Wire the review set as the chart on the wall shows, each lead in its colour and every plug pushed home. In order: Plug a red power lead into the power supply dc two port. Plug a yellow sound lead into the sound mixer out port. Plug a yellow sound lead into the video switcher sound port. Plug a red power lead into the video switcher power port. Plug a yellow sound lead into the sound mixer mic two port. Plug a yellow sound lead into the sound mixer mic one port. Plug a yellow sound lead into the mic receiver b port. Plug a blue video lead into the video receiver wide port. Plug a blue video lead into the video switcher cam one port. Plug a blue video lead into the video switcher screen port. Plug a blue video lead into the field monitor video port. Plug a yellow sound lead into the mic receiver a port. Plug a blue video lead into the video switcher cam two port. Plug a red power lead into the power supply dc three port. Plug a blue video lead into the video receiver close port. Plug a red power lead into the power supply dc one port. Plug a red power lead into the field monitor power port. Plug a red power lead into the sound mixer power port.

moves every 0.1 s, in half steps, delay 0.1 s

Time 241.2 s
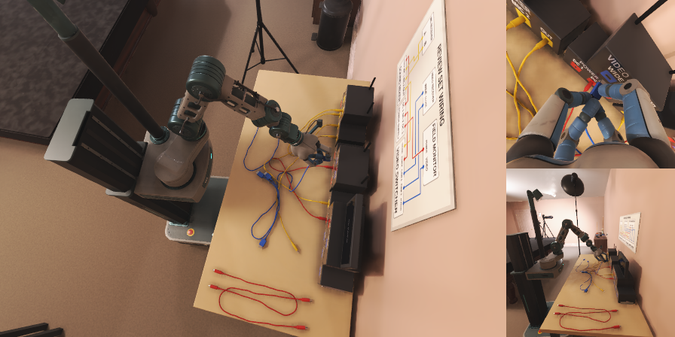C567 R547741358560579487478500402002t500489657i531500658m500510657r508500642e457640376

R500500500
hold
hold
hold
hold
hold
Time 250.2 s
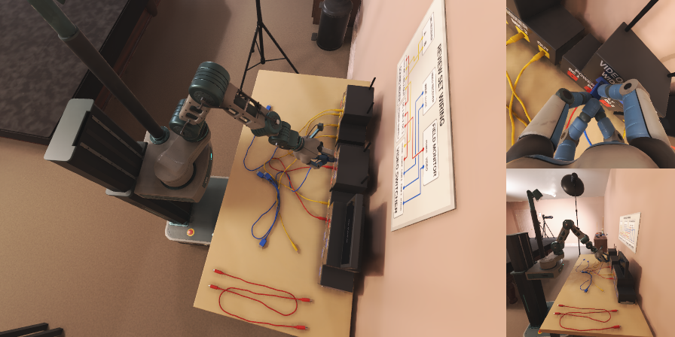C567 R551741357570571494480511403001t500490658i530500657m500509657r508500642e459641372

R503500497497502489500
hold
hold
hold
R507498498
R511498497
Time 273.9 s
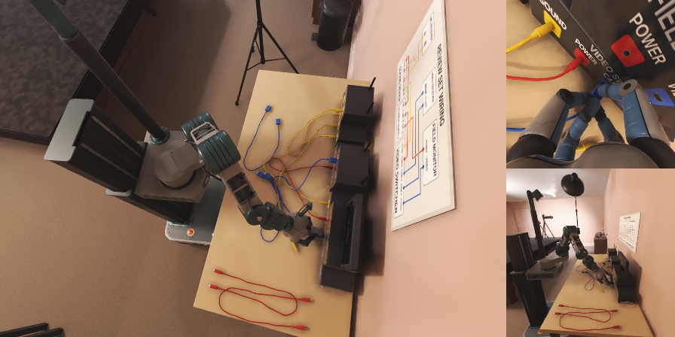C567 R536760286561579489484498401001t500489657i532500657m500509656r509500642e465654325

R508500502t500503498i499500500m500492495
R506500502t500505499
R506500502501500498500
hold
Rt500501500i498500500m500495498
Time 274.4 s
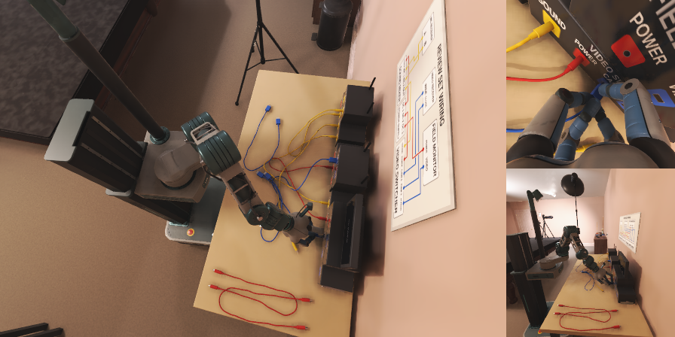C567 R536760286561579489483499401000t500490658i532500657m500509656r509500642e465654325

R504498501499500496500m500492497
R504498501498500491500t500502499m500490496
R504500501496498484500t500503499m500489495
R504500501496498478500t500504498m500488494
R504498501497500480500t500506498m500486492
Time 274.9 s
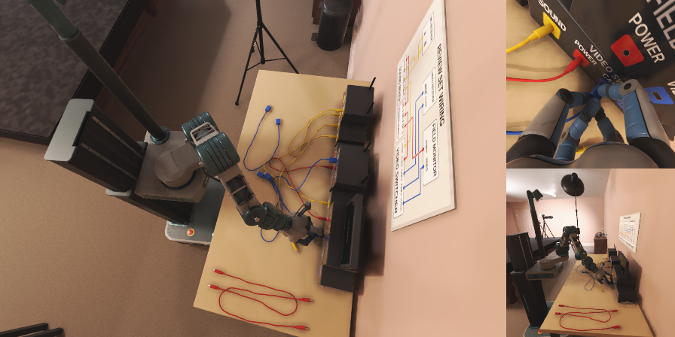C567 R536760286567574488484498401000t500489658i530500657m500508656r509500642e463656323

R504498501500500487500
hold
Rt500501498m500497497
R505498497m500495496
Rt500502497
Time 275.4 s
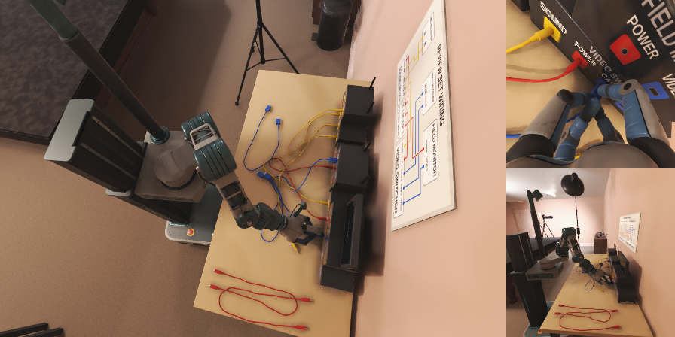C567 R536760286572568487483499401000t500490658i530500657m500508656r510500641e462657321

Rm500492494
Rt500505498m500489493
Rt500508498m500486491
Rt500510498
Rt500511497
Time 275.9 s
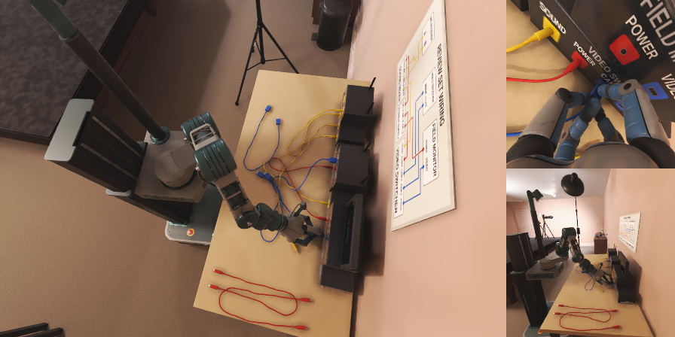C567 R536760286572568488484499401000t500491657i530500657m500508655r510500641e462657321

Rt500511496
Rt500510494
hold
hold
Rt500499498m500488492
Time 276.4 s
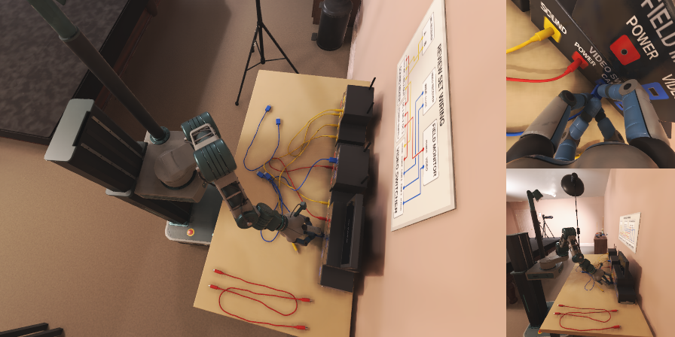C567 R536760286572568488484499401000t500493657i530500657m500507655r511500640e462657321

Rt500498498m500486491
Rt500498497m500486491
Rt500500498m500486491
Rt500504499m500490494
R503500503t500507500m500494496
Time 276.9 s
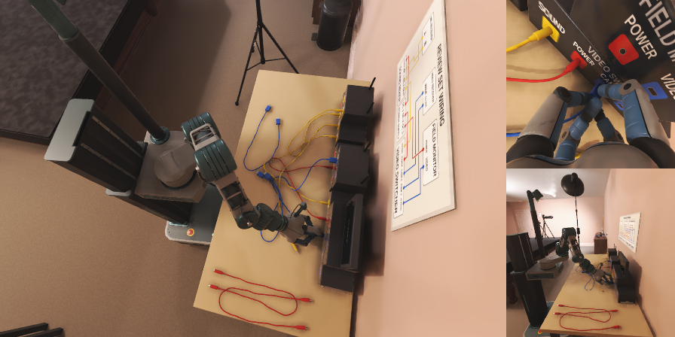C567 R536760286572568487483499401000t500489655i530500657m500504653r512500639e462657321

Rt500509500m500495496
R501498502t500509499m500495496
R500496500t500510498
Rt500508497m500489493
R500498500t500506495m500487491
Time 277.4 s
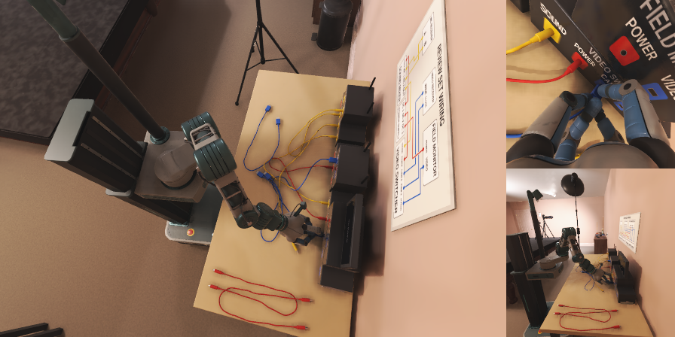C567 R536759286572568487484499401000t500494659i530500657m500507654r512500640e462657322

Rt500498497m500486491
R501500498t500492499
Rt500491499m500486491
Rt500491498m500502502
Rt500489499m500510504
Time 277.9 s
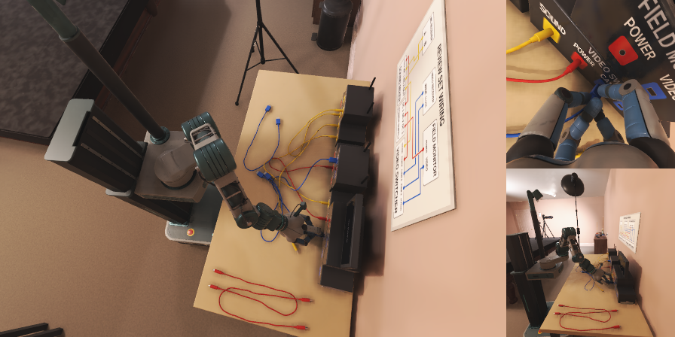C567 R536759286572568487484499401000t500486656i530500657m500504652r513500639e462657321

Rt500496501m500511504
Rt500501502m500512504
Rt500504502m500515506r496500503
R502500501t500503501m500516506r496500502
Rt500502500m500507503r499500500
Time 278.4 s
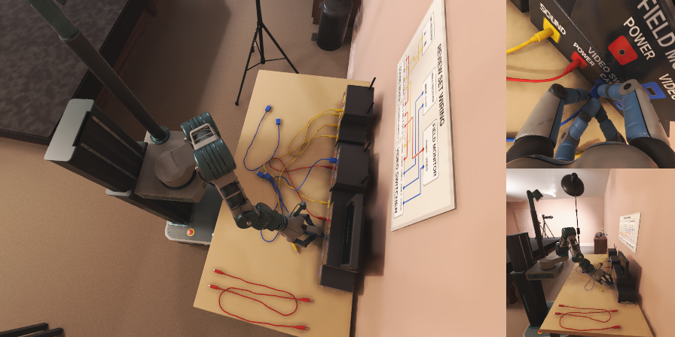C567 R536759286572568487484499401018t500482658i530500657m500519658r508500643e462657321

Rm500497499
Rm500493498
Rm500493498
hold
Rm500498499
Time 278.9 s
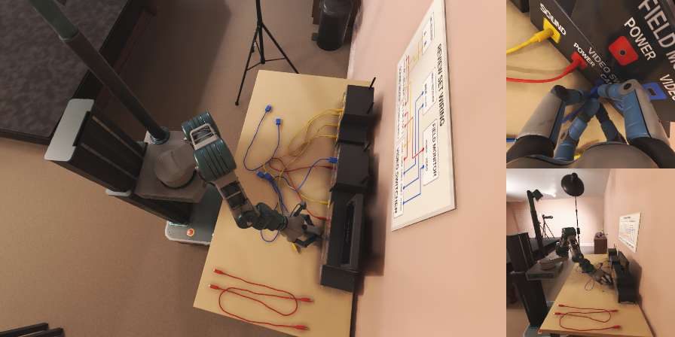C567 R536759286572568487484499401015t500484657i530500657m500517658r507500643e462657321

hold
Ri509500500
hold
Ri507500500
hold
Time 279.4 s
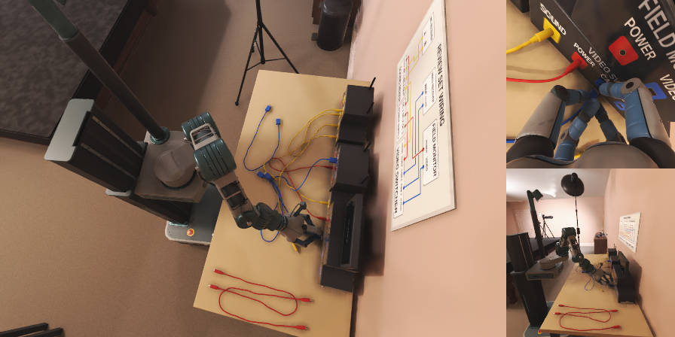C567 R536759286572568487484499401013t500484657i537500657m500516658r507500643e462657321

hold
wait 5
R498502499499502502500
R496504499501504504500
R498508501502508507500
R499512502502508509500
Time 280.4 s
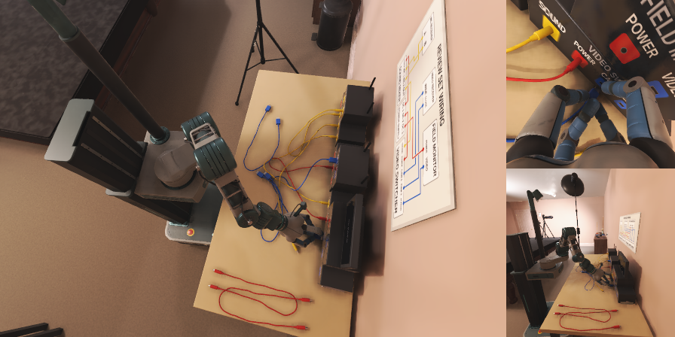C567 R535760286570570486481499402013t500484657i539500657m500516658r507500643e463656323

R501510502502506507500
R501506498501506504500
R501504498
hold
hold
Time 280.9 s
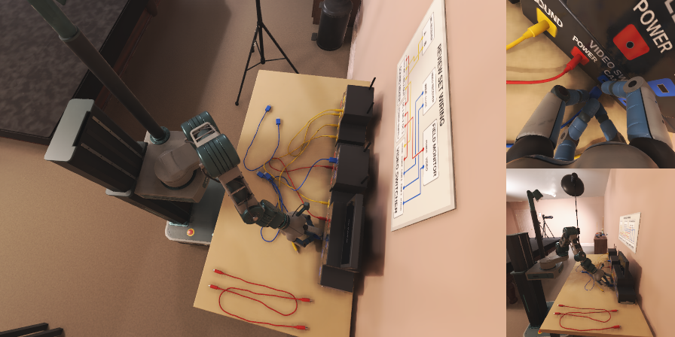C567 R535762286567573483477499403013t500484657i539500657m500516657r507500643e464656324

hold
Rt500494500i497500501m500504500
hold
Rt500493500i497500501
Ri496500501m500504500
Rt500498500i496500500m500504500
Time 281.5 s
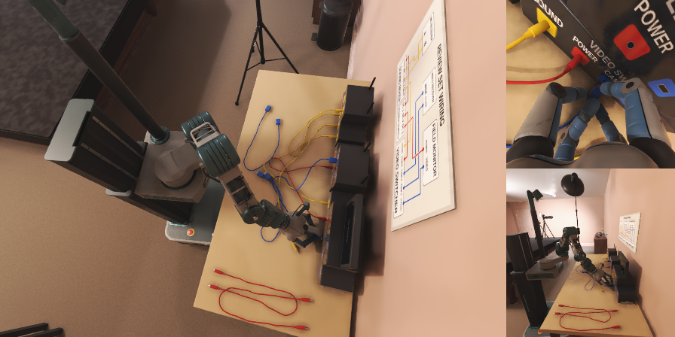C567 R535762286567573483477499403025t500476657i535500659m500520657r507500643e465656324

Ri495500500m500504500
Ri494500499
Ri494500499
Ri494500499
Ri495500499
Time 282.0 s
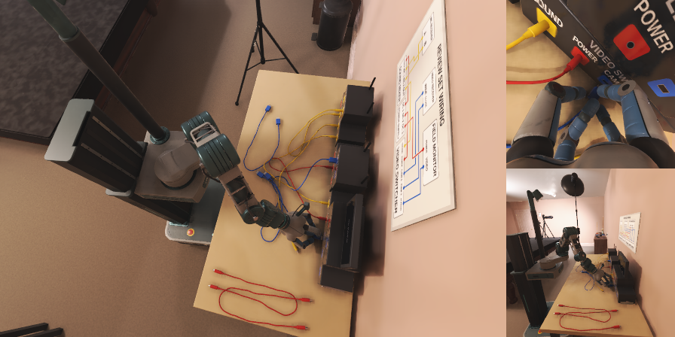C567 R535762286567573483477499403029t500476657i527500658m500524657r507500643e464656324

hold
hold
R502500499502502501500
R507500498501506502500
R511502497503510505500
R515502498503514505500
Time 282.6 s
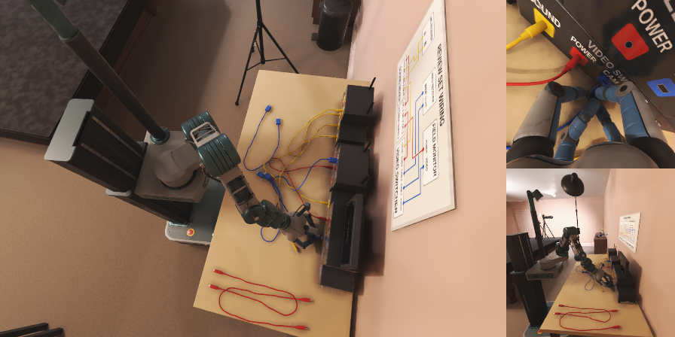C567 R536762286565574482474500403029t500476657i524500657m500524657r507500643e466656325

R511500497501514504500
R509500498501510502500
R504500499
hold
hold
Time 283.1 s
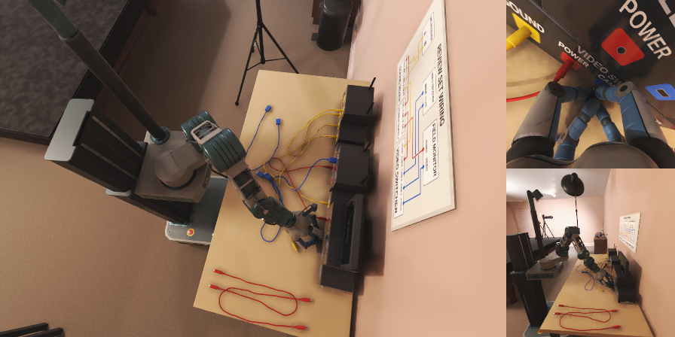C567 R538763285562576478466501406029t500476657i524500657m500524657r507500643e468655328

hold
hold
hold
R499500502
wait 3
Rt500505501m500496500
hold
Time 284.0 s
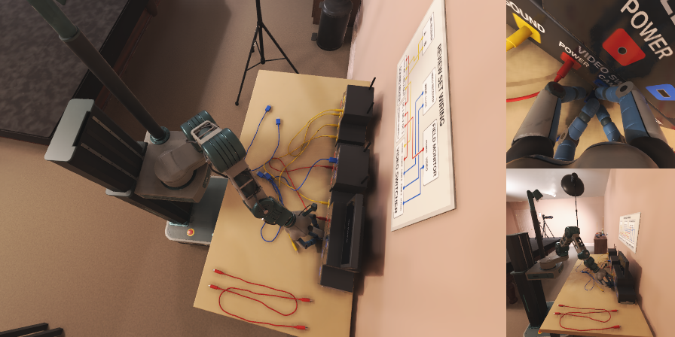C567 R538763285562576478466501406028t500477658i524500657m500523657r507500643e468655328

Rt500505501
Rt500505501m500496500
Rt500505501
Rt500505500m500496500
Rt500505500m500496500
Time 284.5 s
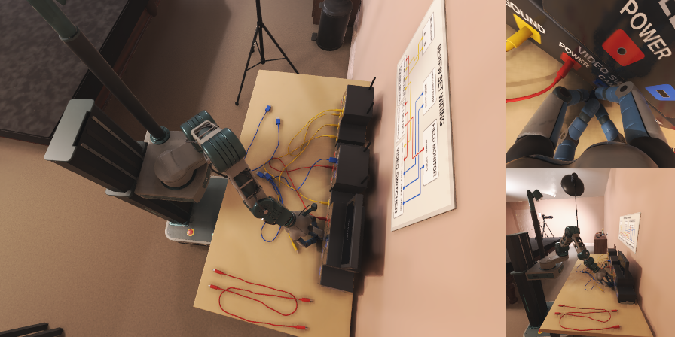C567 R538762285562576478466501406017t500484660i524500657m500520658r507500643e468655328

Rt500506499m500496500
Rt500508498m500496500
Rt500512495m500496500
Rt500514493m500496500
hold
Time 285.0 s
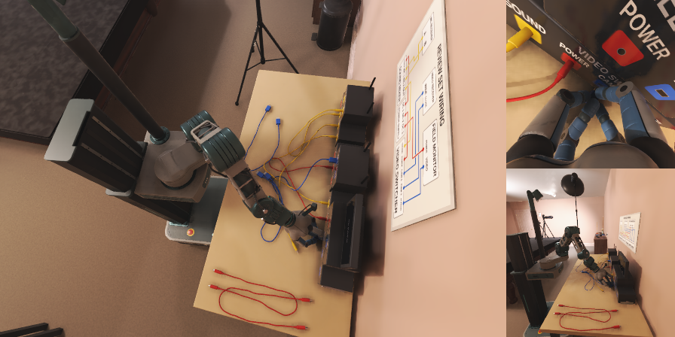C567 R538762285562575478466501406015t500489659i524500657m500523661r507500643e468655328

hold
R495506503501500504500t500509494
R490504505502498507500t500507495
R480504513505498512500
R470504518507498519500
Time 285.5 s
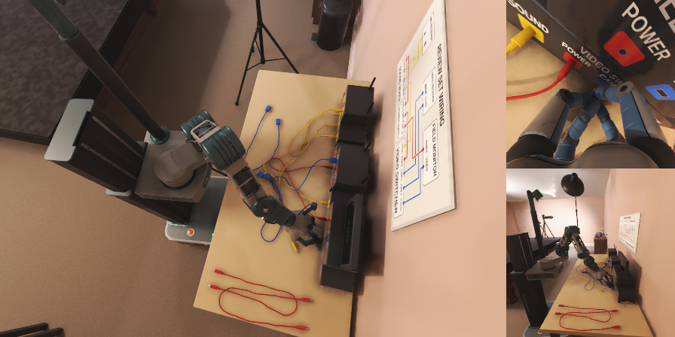C567 R536762286559578479467500406015t500491657i524500657m500525663r508500642e467654329

R464504525508496523500
R459504528509494526500
R461504526510496524500
R466506523510496522500t500499501r499500501
R476506518508498517500
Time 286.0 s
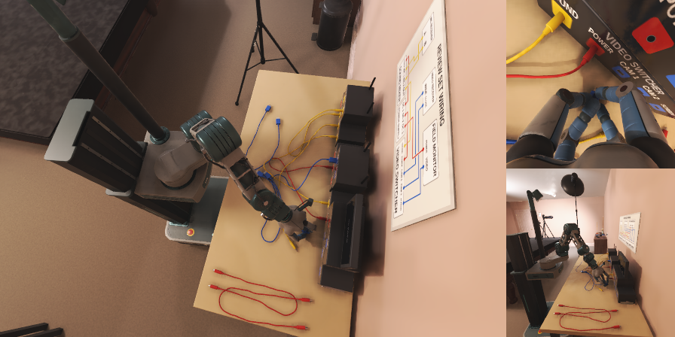C567 R527762292544589486471500404015t500490657i524500657m500525662r508500642e466649333

Rt500499501
Rt500502500
Rt500506498
R500500500500500500500t500509496
Rt500511494
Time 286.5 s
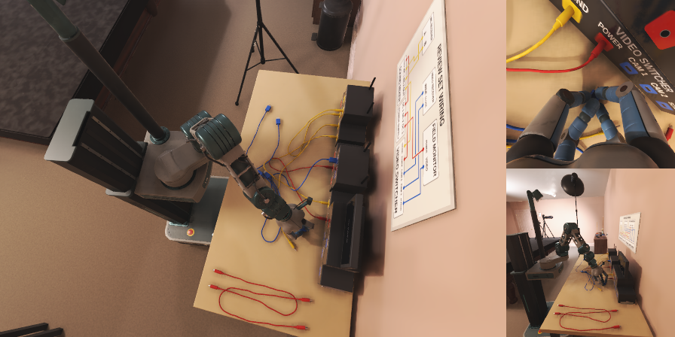C567 R525762293541590487471499404015t500489659i524500657m500523662r507500643e466648334

hold
Rt500509494m500493498
Rm500493498
Rt500507495m500494498
R498506501503500503500t500506496
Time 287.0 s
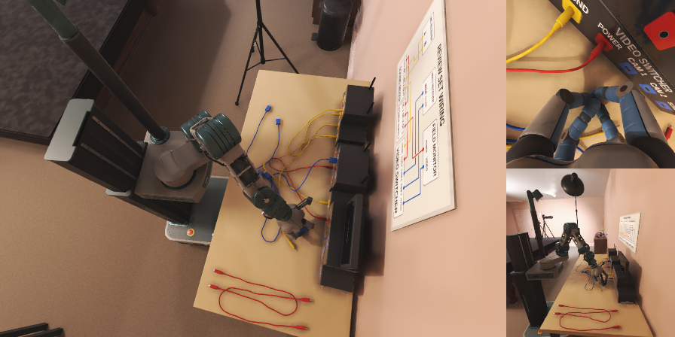C567 R525761293541590487471499404015t500491656i524500657m500525663r508500642e466648334

R495510503505498506500t500505497
Rt500505499m500494499
hold
Rt500504500
hold
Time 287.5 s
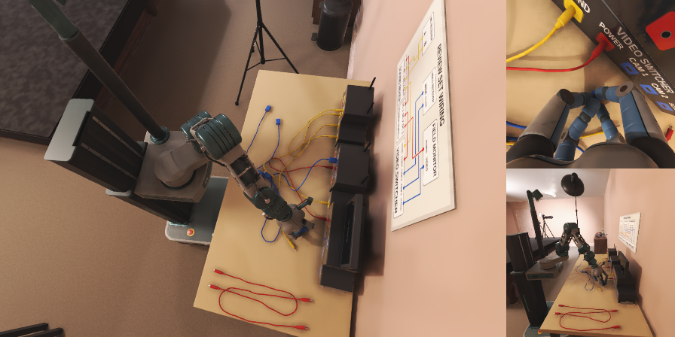C567 R525761293540591488472499404015t500491658i524500657m500525663r508500642e466648334

hold
Rt500504497
R500500500500500500500t500503497
Rt500501497
Rt500502497
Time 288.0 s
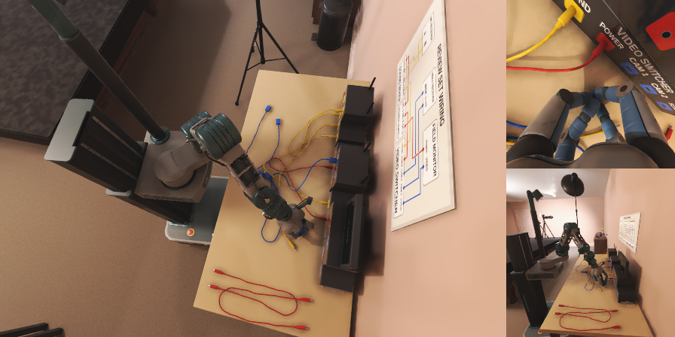C567 R525761293540591487472499404016t500490657i524500657m500524663r508500642e466648334

hold
Rt500504499m500495499
R500502500t500505500
R499508502502500501500
R498510501504502501500t500505500
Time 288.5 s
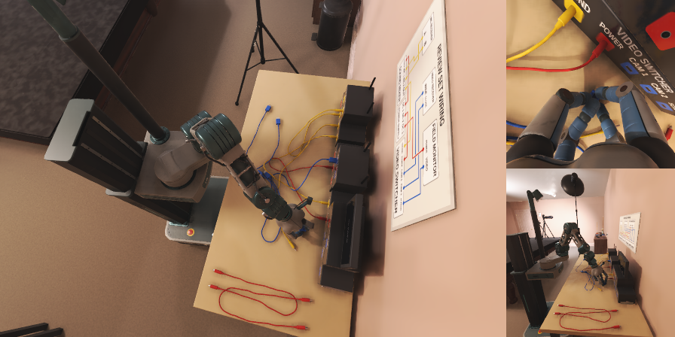C567 R525761293540591488472499404015t500490658i524500657m500524664r508500642e466648334

Rt500505499
Rt500505498
Rt500505496
Rt500501498
Rt500499499
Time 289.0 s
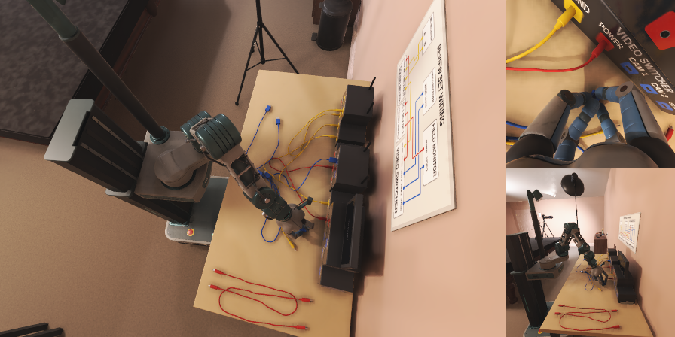C567 R525761293540591488472500404015t500490658i524500657m500524664r508500643e466648334

R500500500500500500500t500500498
Rt500502497
Rt500504497
Rt500506498
Rt500506499m500495499
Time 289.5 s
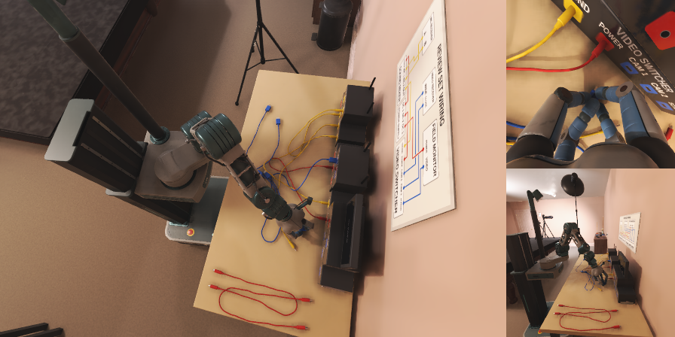C567 R525761293540591488472500404015t500489657i524500657m500523664r507500643e466648334

R500502500t500505500
R500506500502500501500t500505500
R498510501
R498510501501500502500t500506498
Rt500506496
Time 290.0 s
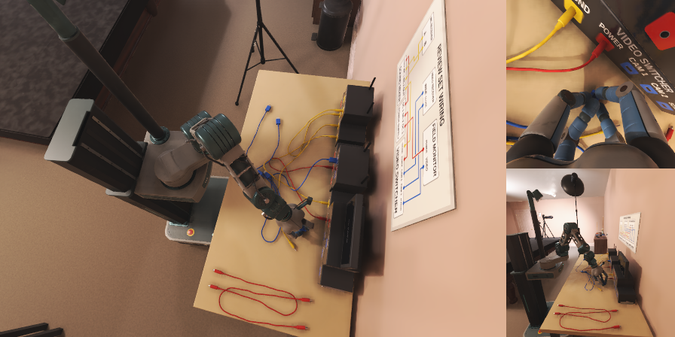C567 R525761294540591488472500404015t500490659i524500657m500524664r507500643e466648334

Rt500503497
Rt500500498
Rt500500498
Rt500502497m500495499
R500500500500500500500t500504497
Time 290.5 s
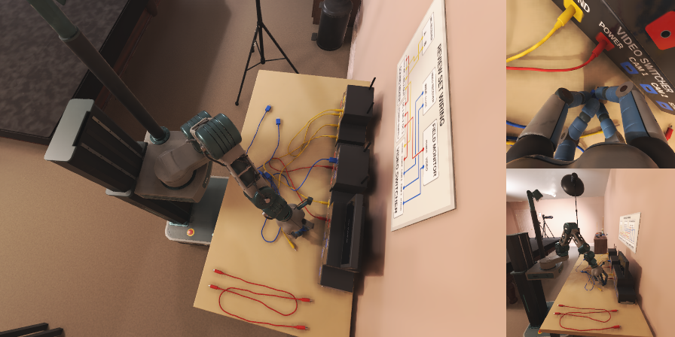C567 R525761293539591488472499404016t500488657i524500657m500523664r507500643e466648334

Rt500506497
Rt500506499
Rt500505500
Rt500505500
R500504500t500505500
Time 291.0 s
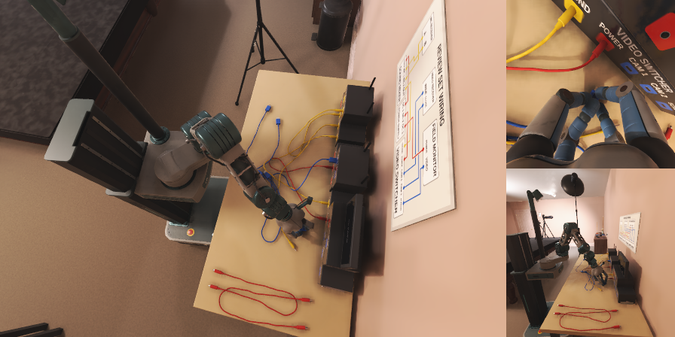C567 R525761293539591488472499404015t500490658i524500657m500524664r507500643e466647335

R498508499502500501500t500505499
R498512501t500505497
Rt500503497
Rt500500498m500495499
R498512501503502503500t500499498m500495499
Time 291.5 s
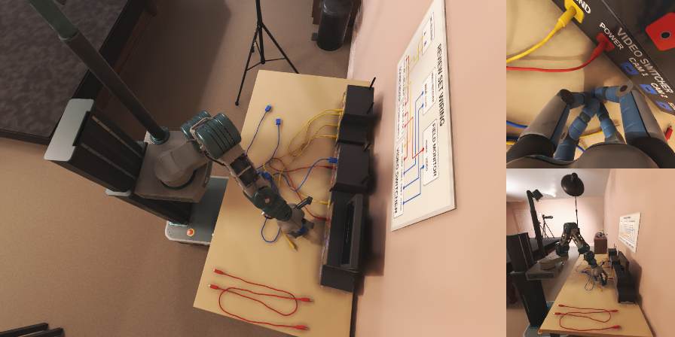C567 R525761293540591487472499404015t500489658i524500657m500523664r507500643e466648334

Rt500501497
Rt500504497
Rt500507497
R500500500500500500500t500506499
Rt500505500
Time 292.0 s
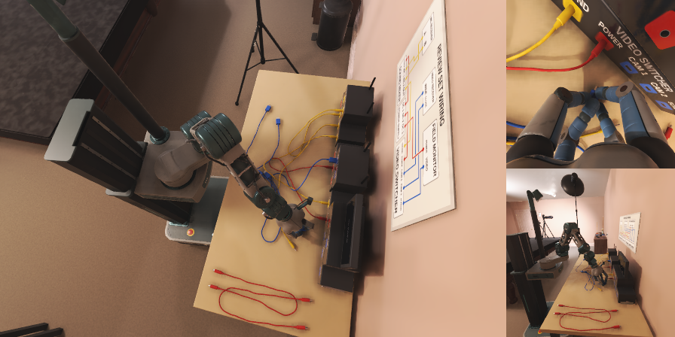C567 R525761293539591487471499404015t500489657i524500657m500523665r507500643e466647335

R501502498t500505500
Rt500505500m500495499
Rt500506499
R501506498t500506497
R498510499504500501500t500503497
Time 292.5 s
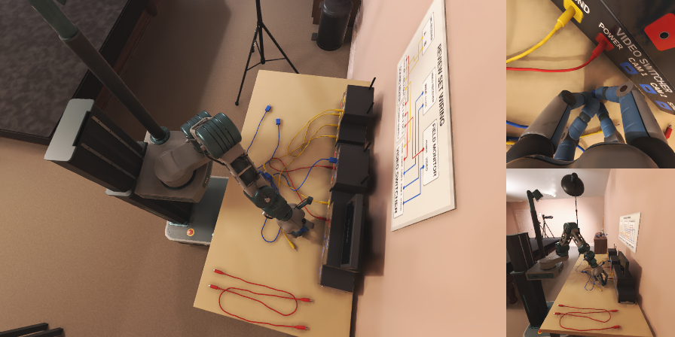C567 R525761293539591487471499404015t500491659i524500657m500524665r507500643e466647335

R498514499t500498499
R498514501t500496499
hold
Rt500502497
Rt500507496
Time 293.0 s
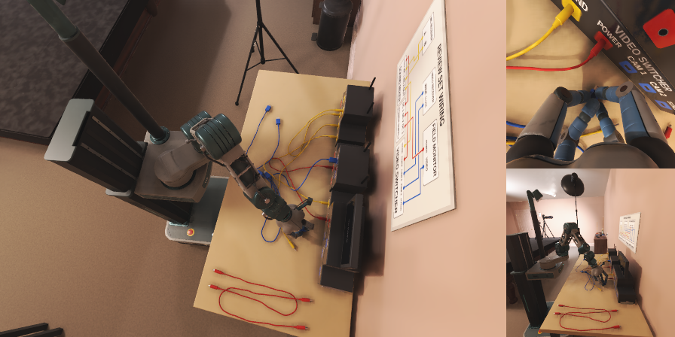C567 R525761293540591487471499404016t500486658i524500657m500521664r507500643e466648334

Rt500508497
R500500500500500500500t500505500
Rt500505500m500497499
Rt500505500
R501502498t500506499m500496499
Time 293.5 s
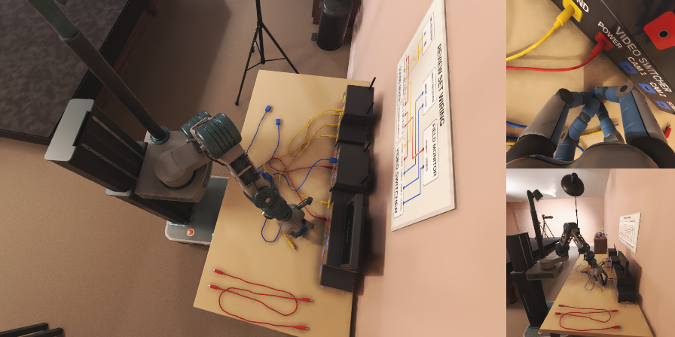C567 R525761293540591487472499404015t500490658i524500657m500524665r507500643e466647334

hold
R501504498t500506497
R499510502502500501500t500504497
R499514504504500501500t500500498m500496499
Rt500498498
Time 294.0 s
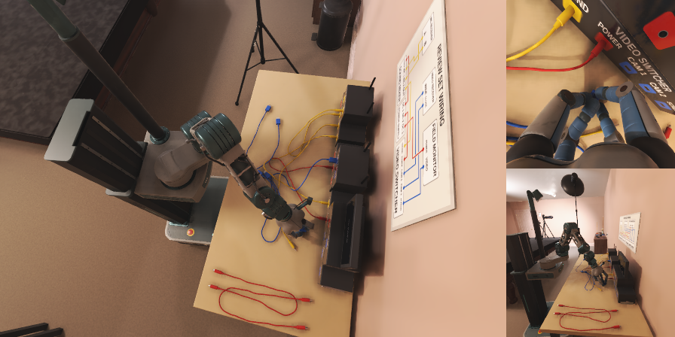C567 R525761293540591487471499404015t500490658i524500657m500524665r507500643e466648334

R499514504503500503500
Rt500501498
Rt500504499
Rt500506500
R500500500500500500500t500505500
